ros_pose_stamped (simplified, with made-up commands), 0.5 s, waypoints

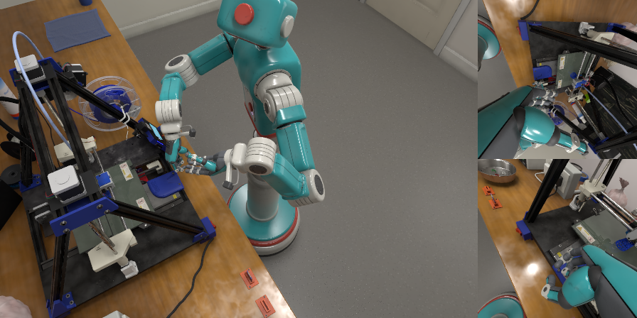R 316 149 137, -49 21 -85, 78 54 -32, 5, tips 11 20 72, 12 41 73, 4 29 49, -7 27 43, -14 25 39. L 317 269 316, 89 -44 16, -8 20 98, 63, tips 10 8 81, 14 -69 82, 3 -70 83, -8 -70 80, -19 -69 68. Camera 339 696 921, -17 -55 -82, -95 31 -1
right_pose: {position: {x: 0.3164, y: 0.1487, z: 0.1373}, orientation: {x: -0.480, y: -0.832, z: 0.033, w: 0.274}}
right_gripper: {position: 0.0052}
right_thumb: {thumb_x: 0.0109, thumb_y: 0.0197, thumb_z: 0.0721}
right_index: {index_x: 0.0116, index_y: 0.0412, index_z: 0.0726}
right_middle: {middle_x: 0.0043, middle_y: 0.0286, middle_z: 0.0494}
right_ring: {ring_x: -0.0068, ring_y: 0.0266, ring_z: 0.0435}
right_little: {little_x: -0.0137, little_y: 0.0255, little_z: 0.0394}
left_pose: {position: {x: 0.3171, y: 0.2686, z: 0.3156}, orientation: {x: 0.522, y: 0.382, z: 0.353, w: 0.675}}
left_gripper: {position: 0.0634}
left_thumb: {thumb_x: 0.0099, thumb_y: 0.0076, thumb_z: 0.0813}
left_index: {index_x: 0.0139, index_y: -0.0694, index_z: 0.0821}
left_middle: {middle_x: 0.0026, middle_y: -0.0697, middle_z: 0.0827}
left_ring: {ring_x: -0.0083, ring_y: -0.0702, ring_z: 0.0802}
left_little: {little_x: -0.0186, little_y: -0.0687, little_z: 0.0676}

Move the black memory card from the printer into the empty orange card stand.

right_pose: {position: {x: 0.3329, y: 0.1055, z: 0.1086}, orientation: {x: -0.462, y: -0.855, z: 0.231, w: 0.047}}
right_gripper: {position: 0.0056}
right_thumb: {thumb_x: 0.0110, thumb_y: 0.0194, thumb_z: 0.0722}
right_index: {index_x: 0.0113, index_y: 0.0414, index_z: 0.0731}
right_middle: {middle_x: 0.0040, middle_y: 0.0286, middle_z: 0.0497}
right_ring: {ring_x: -0.0068, ring_y: 0.0267, ring_z: 0.0434}
right_little: {little_x: -0.0142, little_y: 0.0255, little_z: 0.0394}
left_pose: {position: {x: 0.3117, y: 0.2514, z: 0.2604}, orientation: {x: 0.368, y: 0.590, z: 0.133, w: 0.706}}
